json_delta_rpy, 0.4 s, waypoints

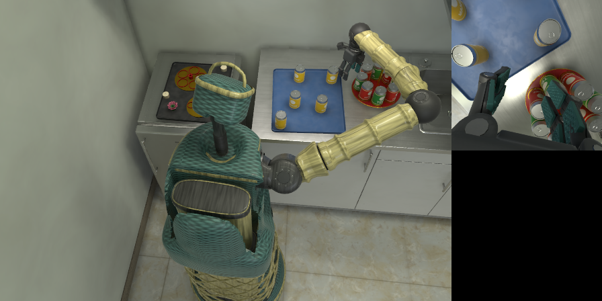R 732 -442 175, 2 1 -100, 74 -67 1, 66. Base. Camera -691 -262 1602, 52 18 -83, 21 -98 -8

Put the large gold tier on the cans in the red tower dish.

{"arm": {"position": {"x": 10.0, "y": 148.6, "z": -18.0}, "rotation": {"roll": 6.1, "pitch": -5.2, "yaw": -2.3}}}
